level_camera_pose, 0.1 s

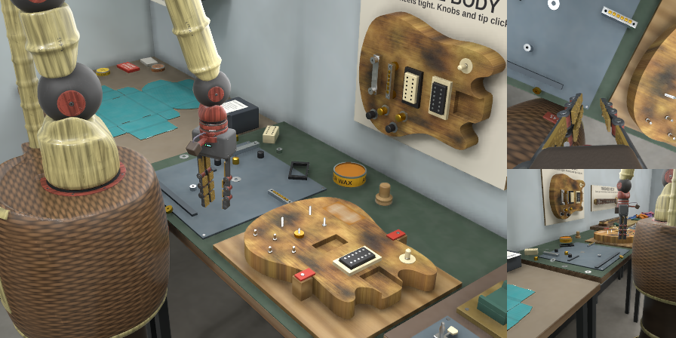R -103 783 1310, -1 100 0, 88 1 -47, 36. Base. Camera 1695, -1 47 88, 100 2 0
R474696577499600500588501453036 B500500500

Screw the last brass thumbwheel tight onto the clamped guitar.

R469697581499600500600501493036
